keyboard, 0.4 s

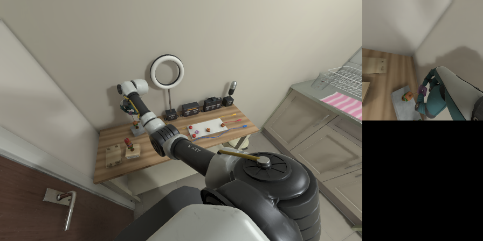R -309 523 535, 0 100 -1, -95 1 30, 12, tips 18 28 107, 18 64 109, 6 45 63, -10 43 55, -22 42 50. Base. Head -36 47. Camera 697, 0 74 67, 100 0 0

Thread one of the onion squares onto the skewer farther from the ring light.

> f11 x12
